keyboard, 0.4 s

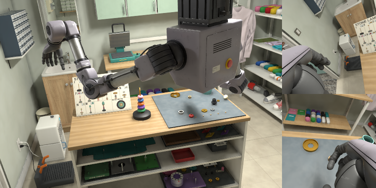R 284 715 1712, -34 94 -6, 28 17 94, 16, tips 15 24 109, 23 68 109, 5 44 75, -11 40 66, -27 38 60. L -455 366 1257, 0 100 0, 64 0 -77, 96, tips 15 12 123, 26 -105 124, 5 -106 125, -16 -106 122, -40 -102 103. Base. Camera 901, -3 41 91, 100 8 0

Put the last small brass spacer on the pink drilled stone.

R> d85 f32 w11 e26 l1
